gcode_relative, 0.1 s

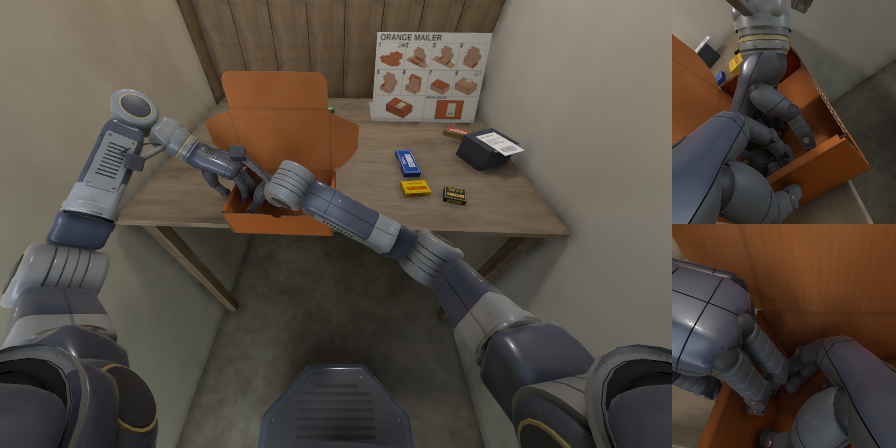R 527 213 29, 1 67 -74, 98 -15 -13, 45, tips 14 16 125, 23 76 125, 6 76 125, -10 40 66, -22 39 60. L 525 248 56, 1 -8 -100, -1 100 -8, 11, tips 17 -36 122, 24 -62 124, 6 -63 124, -10 -43 56, -22 -42 51. Base. Head 0 50. Camera 110 0 443, 64 0 -77, 0 -100 0

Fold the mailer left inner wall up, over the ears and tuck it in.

T1 G91 G1 X0.4 Y3.6 Z0.1 A0.0 B0.0 C0.0 S43.8
T2 G91 G1 X-0.1 Y0.4 Z1.0 A-2.4 B-0.1 C-0.1 S0.0
